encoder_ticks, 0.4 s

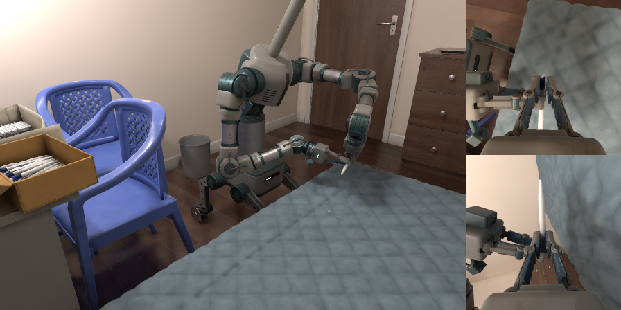R joints 30 14 -53 120 -50 -52 153, 532 11 117, 96 22 -18, -21 8 -97, 9. L joints 120 4 -108 76 -80 102 -7, 539 41 130, -26 44 -86, 96 24 -17, 12. Torso joints 32. Base. Camera 1068 -1167 691, -65 64 -40, 71 71 -2
2395,2206,1450,3411,1475,1458,3792,9,3409,2089,823,2910,1141,3214,1970,12,32,0,0,2048

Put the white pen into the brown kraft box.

2396,2205,1445,3413,1478,1466,3791,0,3411,2102,827,2929,1140,3205,1975,0,32,0,0,2048
